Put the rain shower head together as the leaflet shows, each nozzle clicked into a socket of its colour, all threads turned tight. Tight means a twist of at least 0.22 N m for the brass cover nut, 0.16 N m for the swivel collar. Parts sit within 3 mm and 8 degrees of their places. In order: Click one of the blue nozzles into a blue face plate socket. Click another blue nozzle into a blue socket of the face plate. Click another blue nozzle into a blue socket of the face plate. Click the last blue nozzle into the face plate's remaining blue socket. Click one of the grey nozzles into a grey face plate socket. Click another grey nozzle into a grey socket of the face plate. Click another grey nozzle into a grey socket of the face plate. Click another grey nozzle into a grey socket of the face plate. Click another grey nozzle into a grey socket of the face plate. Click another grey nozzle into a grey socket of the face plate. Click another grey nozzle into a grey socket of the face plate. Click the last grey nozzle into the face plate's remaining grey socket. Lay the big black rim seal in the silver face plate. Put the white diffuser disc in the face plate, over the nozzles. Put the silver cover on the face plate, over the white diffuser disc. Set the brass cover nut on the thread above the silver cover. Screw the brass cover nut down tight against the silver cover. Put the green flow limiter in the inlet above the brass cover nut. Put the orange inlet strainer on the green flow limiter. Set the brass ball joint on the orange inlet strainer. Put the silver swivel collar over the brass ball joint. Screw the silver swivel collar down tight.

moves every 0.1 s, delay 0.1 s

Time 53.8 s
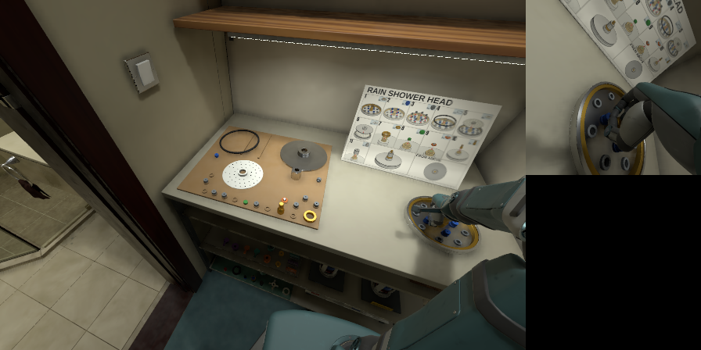C547 R634644334517598494552496585000t517540605i519550606m507544572e566539261

R500518496m500500497
R500517497498500501500i501494498m500500497
R500517497m500500497
Rm500500497
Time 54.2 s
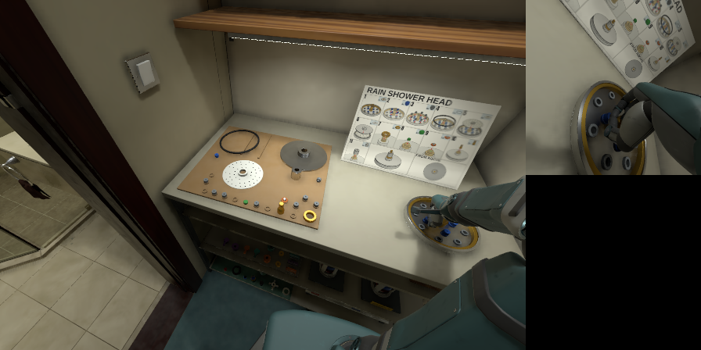C547 R635645335517598495552495585000t518540605i520551605m507544567e566539262

Rm500500497
R500513497t501505499i501496499m500500499
R500506497t500498501i499504501m500500502
R499498495499502502500t500490502i498513502m499500508
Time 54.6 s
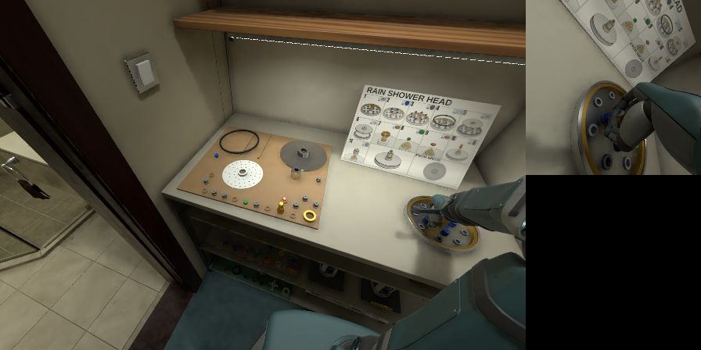C547 R634645335517598495552496585000t518540605i520551605m507544565e566539261

R496488491500505504500t500486503i498516502m499499508
R494483486502508505500i498514502m500500505
R490487482504512507500t500495500i499506501m500500502
R488492480505514508500m500501501
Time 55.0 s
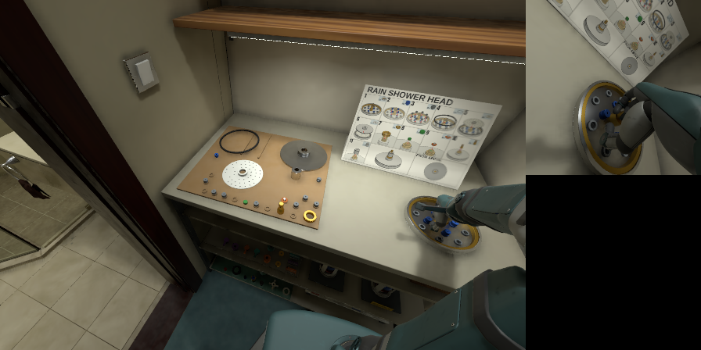C547 R631640330510599495560498580013t518527607i517567608m506543573e562538256

R488494479506515508500
R488495481506514507500i500499500m500500501
R490498484505512506500
R493502488503509504500
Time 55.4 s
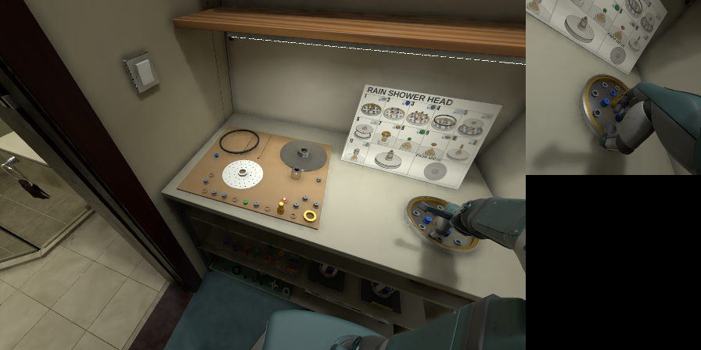C547 R626638322499600504576499565013t518527606i517567608m506544574e555536249

R497508494501504502500
R499509498500501501500
hold
hold
